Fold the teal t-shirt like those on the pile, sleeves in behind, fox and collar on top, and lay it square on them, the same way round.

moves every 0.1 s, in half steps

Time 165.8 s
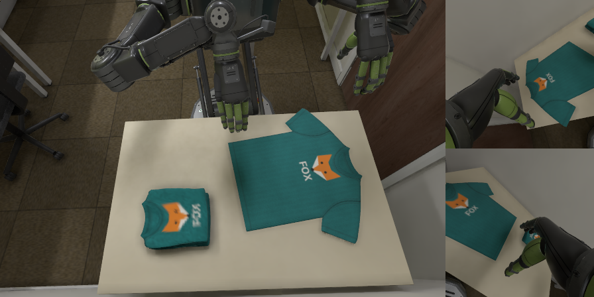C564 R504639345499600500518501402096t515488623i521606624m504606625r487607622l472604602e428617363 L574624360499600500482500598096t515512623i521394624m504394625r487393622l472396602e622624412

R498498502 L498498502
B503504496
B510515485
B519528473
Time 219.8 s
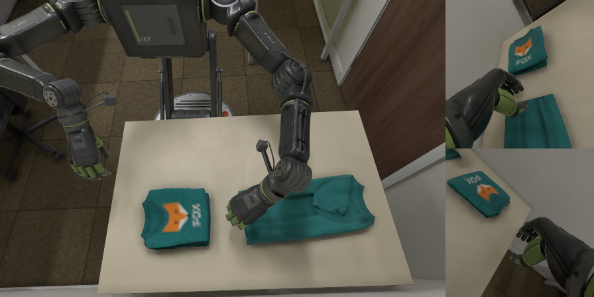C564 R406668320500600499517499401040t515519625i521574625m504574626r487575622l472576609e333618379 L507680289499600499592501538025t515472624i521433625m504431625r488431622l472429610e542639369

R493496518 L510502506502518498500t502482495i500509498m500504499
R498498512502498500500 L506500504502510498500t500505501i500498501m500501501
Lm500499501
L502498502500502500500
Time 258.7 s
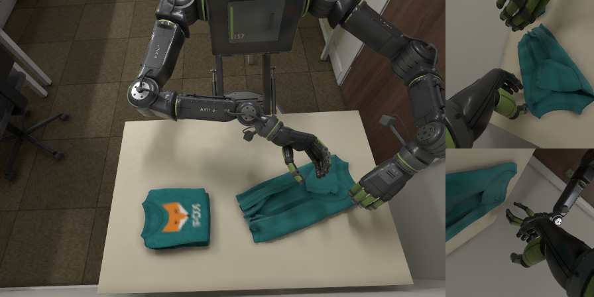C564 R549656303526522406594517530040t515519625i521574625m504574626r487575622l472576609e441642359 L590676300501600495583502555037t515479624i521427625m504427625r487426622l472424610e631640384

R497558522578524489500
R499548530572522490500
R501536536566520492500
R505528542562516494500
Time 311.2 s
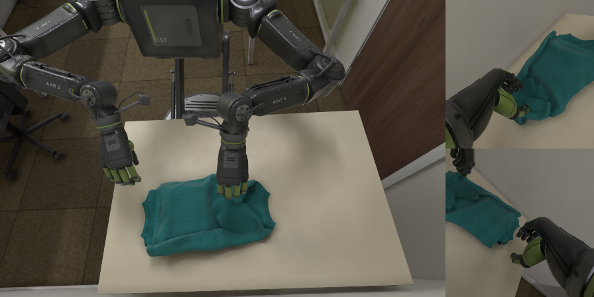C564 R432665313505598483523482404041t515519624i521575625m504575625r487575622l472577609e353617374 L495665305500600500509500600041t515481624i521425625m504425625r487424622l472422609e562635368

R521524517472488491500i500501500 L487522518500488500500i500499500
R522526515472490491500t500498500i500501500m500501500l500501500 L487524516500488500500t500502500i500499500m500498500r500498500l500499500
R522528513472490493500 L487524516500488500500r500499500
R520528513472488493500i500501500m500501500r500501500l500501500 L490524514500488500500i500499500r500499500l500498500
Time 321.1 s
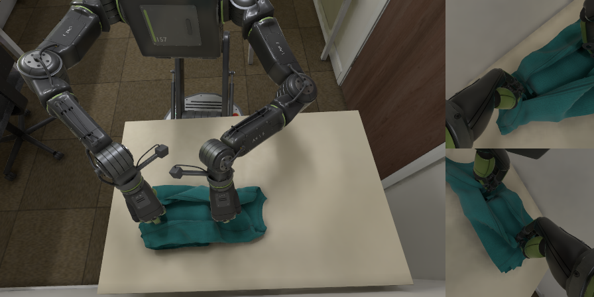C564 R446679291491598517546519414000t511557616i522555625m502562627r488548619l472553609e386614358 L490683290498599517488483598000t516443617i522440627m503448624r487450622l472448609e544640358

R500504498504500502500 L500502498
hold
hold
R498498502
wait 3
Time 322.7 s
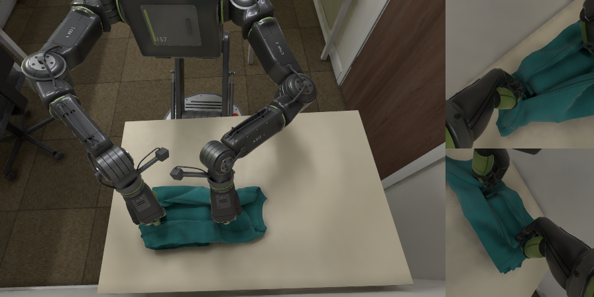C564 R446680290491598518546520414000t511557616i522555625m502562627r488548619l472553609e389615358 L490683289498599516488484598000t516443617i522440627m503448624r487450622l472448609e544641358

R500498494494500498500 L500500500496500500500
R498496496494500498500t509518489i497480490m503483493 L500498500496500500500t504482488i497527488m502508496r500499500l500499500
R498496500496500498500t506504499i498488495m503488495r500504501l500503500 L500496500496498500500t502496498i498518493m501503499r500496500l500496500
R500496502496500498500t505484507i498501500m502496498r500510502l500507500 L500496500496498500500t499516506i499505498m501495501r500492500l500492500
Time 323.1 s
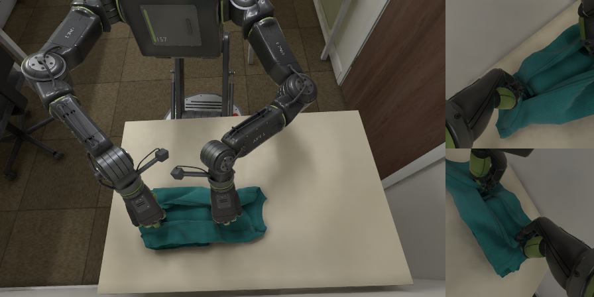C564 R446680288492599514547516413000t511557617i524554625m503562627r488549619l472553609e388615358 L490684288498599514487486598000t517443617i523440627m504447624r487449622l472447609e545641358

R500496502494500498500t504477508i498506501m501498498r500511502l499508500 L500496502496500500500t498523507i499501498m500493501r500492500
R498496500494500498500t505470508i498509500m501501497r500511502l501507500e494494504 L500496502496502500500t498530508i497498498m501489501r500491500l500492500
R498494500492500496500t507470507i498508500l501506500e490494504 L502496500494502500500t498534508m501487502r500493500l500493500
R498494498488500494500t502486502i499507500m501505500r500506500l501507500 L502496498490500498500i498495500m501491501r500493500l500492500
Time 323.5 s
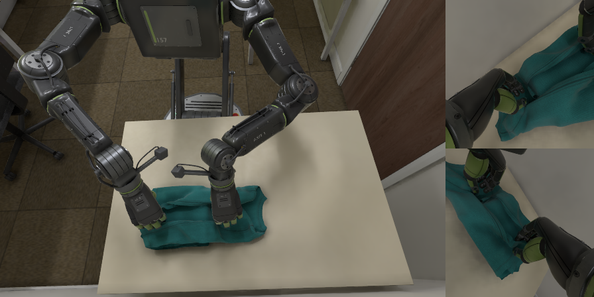C564 R446680288494599510547511412019t516529625i521563625m504562624r488562622l473563609e386614359 L491683288498599510488490599017t515470624i521438625m504437625r487438622l472437609e546642359

R498494496486500492500t500498500i500503500m500503501 L502496496488500498500t500504500i500496500m500497500
R498496494484500491500t499501499i501503500m500504501r500504500l500505500 L502498494488502500500t500499500i501496501m499498500r500495500l500495500
R498496492484500491500t499502499 L504498492490504500500t500497500
R500496488484500491500t499500500i500502500m500503500r500503500l500503500 L506498490490504498500t500499500i500498500m500498500l500497500
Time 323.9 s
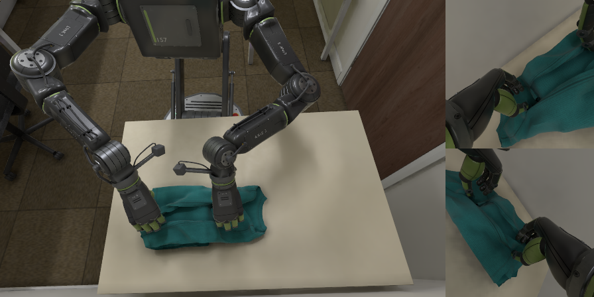C564 R446679285501600498547498412026t516526624i521567625m504567625r488567622l473569609e381614360 L492683286499600502489498599027t515475625i521433626m504433625r487432622l472431609e548642360

R501496484486500494500 L506496488490502498500
R501496484488500494500t500498500i500502500m500502500r500502500l500502500 L506496486490502500500t500501500i500498500m500498500r500499500
R500496486486500492500t500499500i500501500 L506496486490504500500m500499500l500499500
R498496490488500494500t500498500i500502500m500502500r500502500l500501500 L506496490492506500500t500502500i500498500m500499500r500498500l500498500
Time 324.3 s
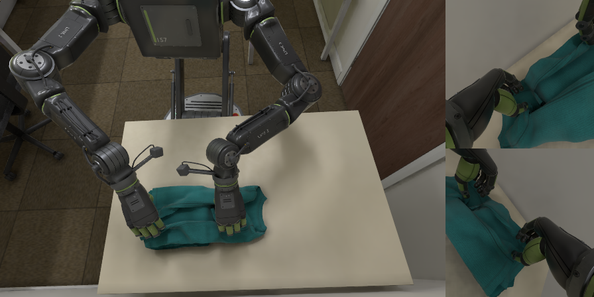C564 R447679281506599488547486413029t515525625i521569625m504569625r488569622l473571609e379616360 L493683282500600494491506599029t515475625i521431626m504431625r487431622l472429609e549643361

R496492498i500501500m500501500l500501500e498494502 L504492496496510500500m500499500
R492486502496502498500t500498500i500502500m500502500l500502500 L508486498498514500500t500502500i500498500m500498500r500498500e514488504
R490478504i500501500m500501500 L510480500498516500500
R486472506500502500500t500498500i500501500m500501500r500501500l500502500 L510472502498518500500t500502500i500498500r500498500l500499500
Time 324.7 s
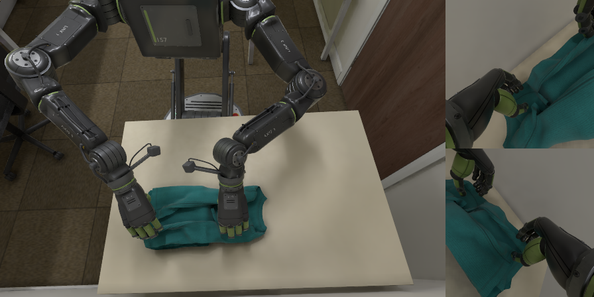C564 R446676280508598484546483413033t515523625i521571625m504571625r488571622l473573609e377614361 L495681281500600492501508600033t515477625i521429626m504429625r487429622l472427609e552641362

R482464509500504500500i500501500m500501500 L512466502500518500500i500499500m500499500
R476456511500504500500t500498500i500502500m500502500r500502500 L514456502500518500500t500502500i500499500m500499500l500498500
R473452515l500501500 L516450503500518500500i500499500m500499500
R469448519500502500500r500502500l500502500 L516448505500518500500t500502500i500498500m500498500r500499500l500498500
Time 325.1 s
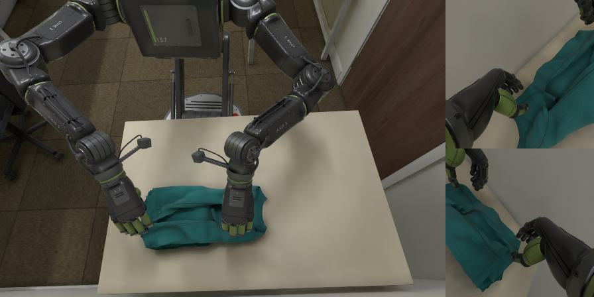C564 R441667282507598484544483412036t515521625i521572625m504573625r488573622l472574609e372609364 L498672281499600492515508598036t515479625i521428625m504428625r487428622l472426609e556637364

R467444521500504500500t500499500i500501500m500501500 L518444505500518502500
R473454519e479470517 L514454504500514502500
R488476510e494484508 L508478502500506500500
hold
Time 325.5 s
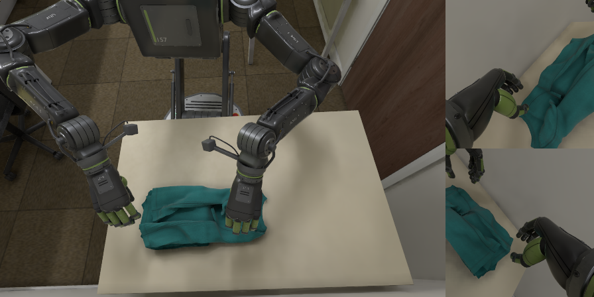C564 R436658285507598484542482411038t515521625i521573625m504573626r488574622l472576609e367604367 L501663282497600492525509596038t515480625i521427625m504426626r487427622l472424609e559634365

hold
L498498502
R502498506500498500500 L500496502500502500500
R510498512500496500500 L502496500500506500500
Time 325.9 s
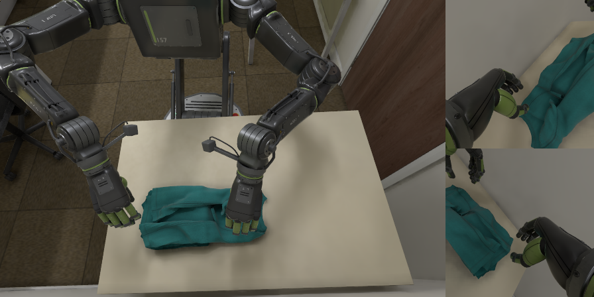C564 R436659285507599484543483411038t515521625i521573625m504573626r488574622l472576609e368604367 L501664282497600492526509596038t515480625i521427626m504426626r487427622l472424609e559634365

R519498517498492500500 L508498498500512500500
R533498525498484502500 L512500496498520498500
R545500533498478504500i500499500m500499500r500499500l500499500 L516500493498528498500
R553502538498476502500 L520500491498532498500e506494504
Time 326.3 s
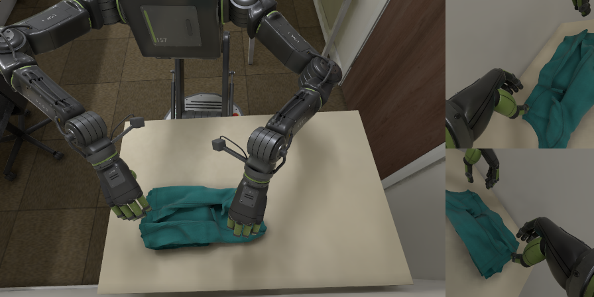C564 R443659290507598484553482417038t515521625i521573625m504573626r488574622l472576609e368604367 L504664280497600492540509591038t515480625i521427626m504426626r487427622l472424609e560634366

R557502538498474502500t500501500 L522500493496534498500
R559502536496472502500 L520500493496536498500
R559504534496472502500 L518502493498536498500
R557504530498472504500e528504487 L514500492498536498500
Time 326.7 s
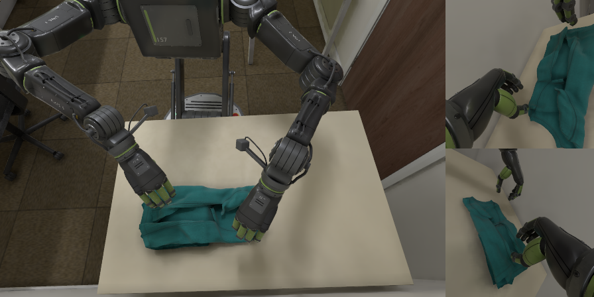C564 R456660298509598483569482430036t515521625i521572625m504573625r488573622l472575609e372605365 L509665278496599490563510577038t515480625i521426625m504426626r487427622l472424609e560634366

R557504528498472502500i500499500m500499500l500499500e530504487 L514500494496536498500
R557504526496474502500 L512500494496536498500
R557504524496474502500t500501500r500499500 L510502496496536498500
R557504522496472502500 L508502496496536498500
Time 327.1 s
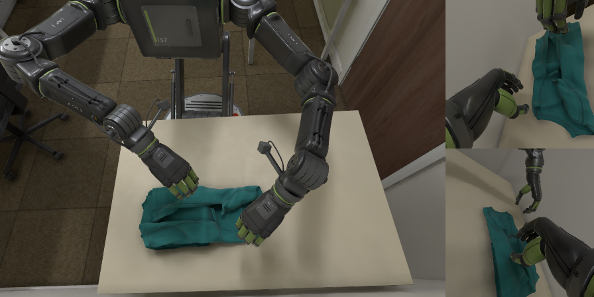C564 R468661303510598483581482444035t515521625i521572625m504572625r488573622l472574609e379607362 L512665276495599489579511560038t515480625i521426626m504426626r487427622l472424609e556635364

R557506518498474502500 L506502498498532498500
R558506516498476504500 L504500500498528498500
R558506514496480504500 L504500500496522500500
R558506512496484504500e554512488 L504502500498514500500
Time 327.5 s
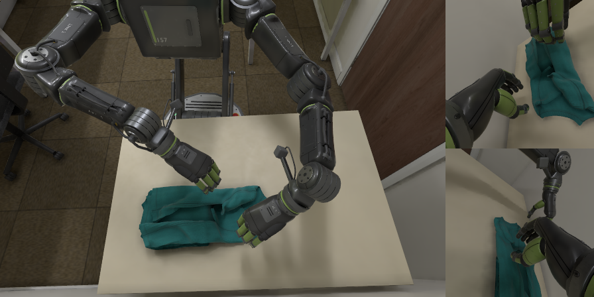C564 R483663306511598483591483463035t515522625i521571625m504572625r488572622l472574609e389611358 L513666275493599488592511538039t515480625i521426625m504426626r487427622l472424609e551634360

R558508510498486504500e558510490 L502504502498510500500
R558510506498486504500e560518492 L500504502498508500500
R558512504496486504500l500499500e562522494 L502504500498506500500
R558512504496486504500e564532496 L502502500498508500500
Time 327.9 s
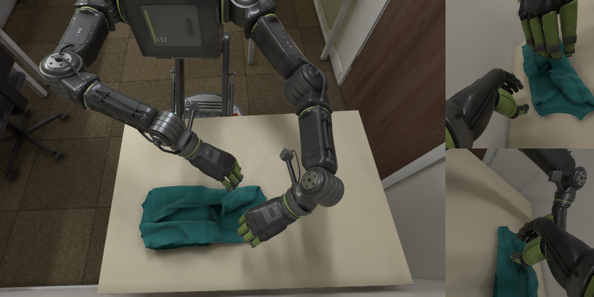C564 R496666307509598482595486473035t515522625i521571625m504572625r488572622l472574609e402614357 L514668275492599487594512532039t515480625i521426625m504426626r487427622l472424609e549634359

R556510500498486504500e566542500 L500504502498508500500
R556512498498486504500e574536504 L498504502498508500500
R554514496496488504500e574524510 L500504502498508500500
R548512496496490504500 L500504504498506500500
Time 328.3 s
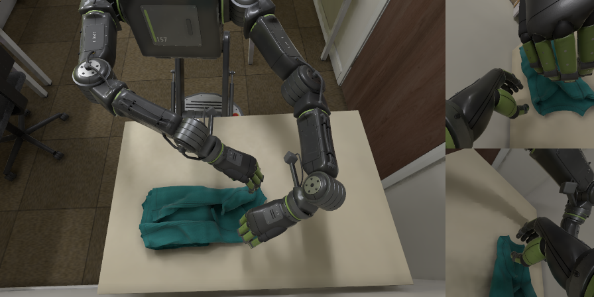C564 R509669307508598481598489484035t515522625i521571625m504572625r488572622l472574609e418622358 L515670275491599486596513525039t515480625i521426625m504426626r487427622l472424609e547633358

R536506495498492504500 L498502504498504500500
R522504499498494502500 L498502504500504500500
R510502500
hold
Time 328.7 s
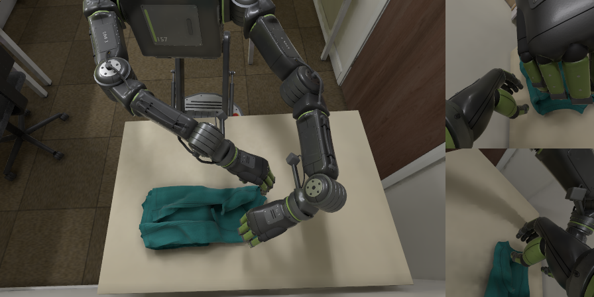C564 R515671305507598481599491488035t515522625i521571625m504572625r488572622l472574609e427624360 L515670275490599486597513523039t515480625i521426625m504426626r487427622l472424609e546633357

hold
hold
L500498502
R498506502e508510502 L500508502e496508498
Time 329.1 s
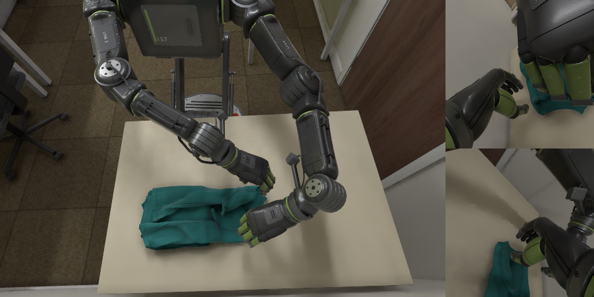C564 R515671305507598480599491488035t515522625i521571625m504572625r488572622l472574609e427624360 L515671275490599486597513523039t515480625i521426625m504426626r487427622l472424609e546633357

R498524502e508526502 L498524504e498526498
R498538504e506540502 L498538504e498540500
R498542504e506546502 L498542504e498544500
R498540504e506544502 L498538502e496540498
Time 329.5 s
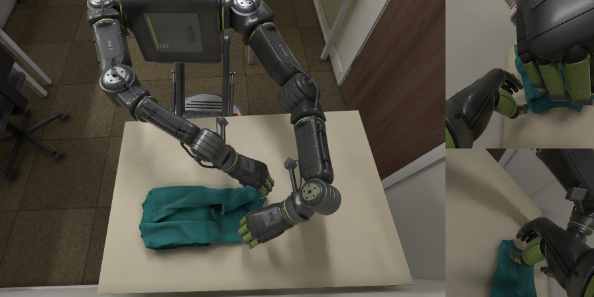C564 R515679305507598480599491488035t515522625i521571625m504572625r488572622l472574609e427631360 L515679275490599486597513523039t515480625i521426625m504426626r487427622l472424609e546641358

R498528504e506538502 L498528502e496534498
R498512502 L498512504e496522498
L498500504e498504500
hold
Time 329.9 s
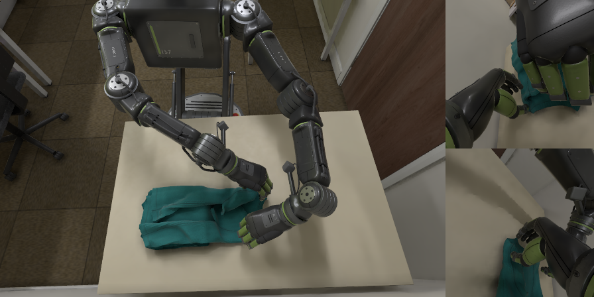C564 R515683305507598480599491488035t515522625i521571625m504572625r488572622l472574609e427636360 L515683275490599486597513523039t515480625i521426625m504426626r487427622l472424609e546646357

hold
hold
hold
R498502504 L498502502
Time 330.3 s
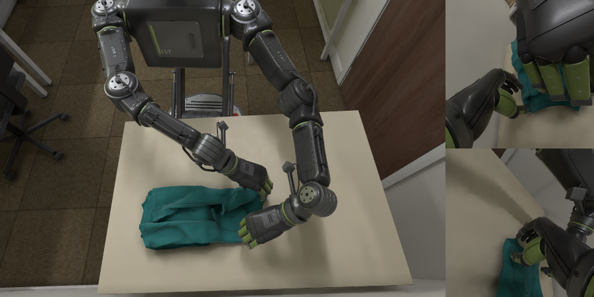C564 R515683305507598480599491488035t515522625i521571625m504572625r488572622l472574609e427636360 L515683275490599486597513523039t515480625i521426625m504426626r487427622l472424609e546645357

R498506504500498500500 L498506502
R496508502 L496508504
R498508502 L496508504
R496510502 L498508502
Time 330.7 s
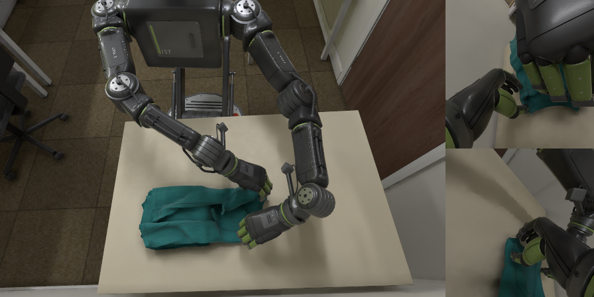C564 R515685305507598480599491489035t515522625i521571625m504572625r488572622l472574609e427637360 L514685275490599486597513523039t515480625i521426626m504426626r487427622l472424609e546647357

R496510502 L498508502
R496508502 L496508502
R498508502 L496508502
R498508502 L498510502498500498500
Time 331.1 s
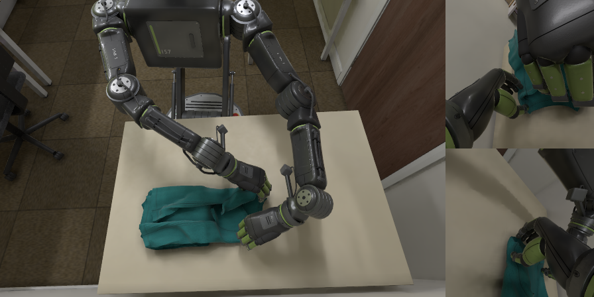C564 R515688305507598480599491489035t515522625i521571625m504572625r488572622l472574609e427639360 L514687274490599486597513523039t515480625i521426625m504426626r487427622l472424609e545647357

R498508502 L498510502
R498510502 L498508502
R498510502 L496506502
R496508502 L496508504
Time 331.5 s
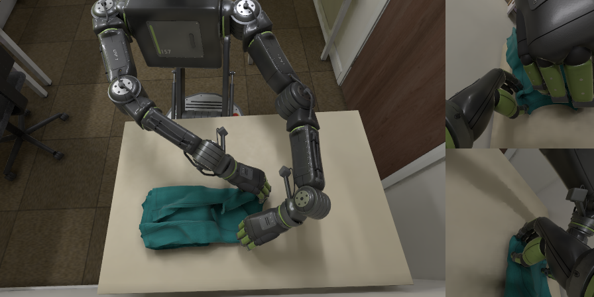C564 R515691305507598480599491489035t515522625i521571625m504572625r488572622l472574609e428641360 L514690274491599486597512523039t515480625i521426625m504426626r487427622l472424609e545649357

R496508502 L496508504
R498496502 L500496502t501499500
L500496502
hold
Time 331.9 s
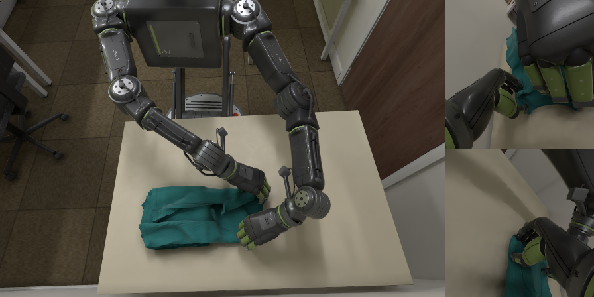C564 R515691305507598480599491489034t515523625i521571625m504572625r488572622l472574609e428641361 L514690274491599486597512523038t515480625i521426625m504426626r487427622l472424609e545649357

hold
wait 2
R498498502
R498500502 L498500502t501500499
R498502502 L498502502
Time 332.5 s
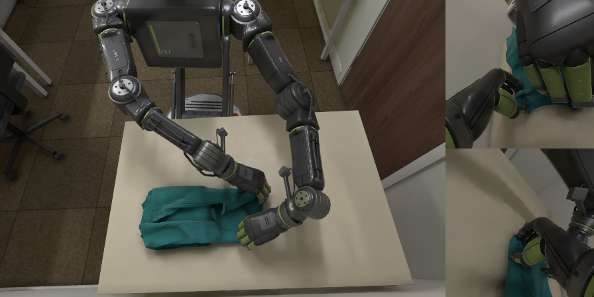C564 R515691305507598480599491489034t515523625i521571625m504572625r488572622l472574609e428641361 L514690274491599486597512523038t515479624i521426625m504426626r487427622l472424609e545649357

R498504502
R498504502 L498502502
R498504500 L498504502
Rt501501500i500499500m500499500r500494500l500494500 Li500501500m500501500r500504500l500505500
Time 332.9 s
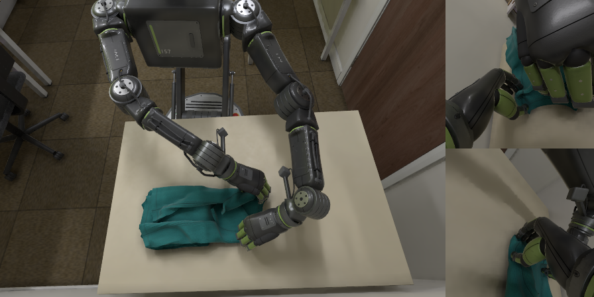C564 R515691305507598480599491489034t515523624i521571625m504572625r488572622l472574609e428641361 L514690274491599486597512523038t515479624i521427625m504426626r487427622l472424609e545649357

Rt501511498i500494499m500497499 Lt501486498i500508499m500505499r500506500l500506500
Rt502521495i500490498m500494499 L498504502t503473493i499515496m500508497
R498506502t503524493i500488497m500493498r500497500 Lt504466488i499519494m500510496l501503500
Rt502514496i500492498r500497500l500498500 L498502502t502480493i500512496m500508498r500504500l501504500
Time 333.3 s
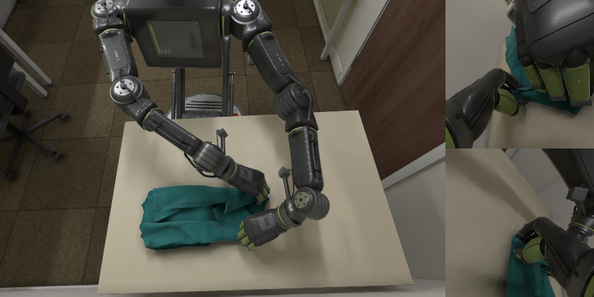C564 R515692305507598480599491489009t516540620i521562624m504566624r488566622l472568609e429642361 L514691274491599486597512523005t517457618i520439622m504434623r487432622l472430609e544649357

Rt500501500i500498500m500497500r500496500l500496500 L498500504t500498501i500504500m500504501r500505500l500505500
R498500502t499494503i500501501r500496500 L498500504t499504503i500502501m500501502r500505500l500505500
R498502500t499493503l500496500 L498502502t499506503i500502501m500501501r500505500l500505500
R500504500t499493503i500501501r500497500 L498504502t499506503m500502501r500504500l500504500
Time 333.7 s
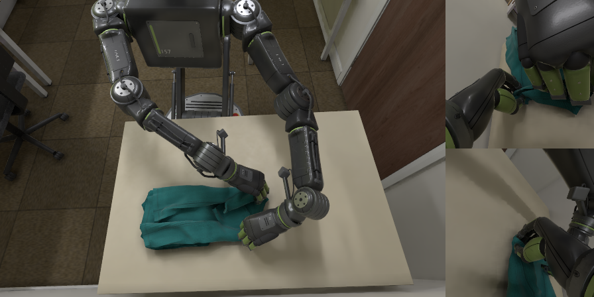C564 R515692305507598480599491489006t516541621i521561624m504563624r488561622l472564609e429642361 L514691274491598486597513523006t517460621i520440624m504437624r487438622l472436609e544649357

Rt499493503i500501501l500498500 Lt499505502i500500501r500503500l500503500
Rt499493503m500500501 Lt499505502r500502500l500502500
R496506502t499493502r500499500l501498500 L500506502r500502500l500502500
hold
